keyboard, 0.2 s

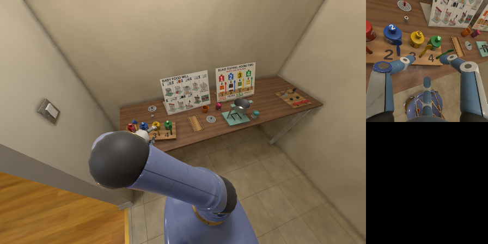R -196 615 426, 24 64 73, 95 0 -31, 60, tips 0 -38 147, 33 19 147, -33 19 147. Base. Head -14 50. Camera 786, 0 77 64, 100 0 0

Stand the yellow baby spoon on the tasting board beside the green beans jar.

esc
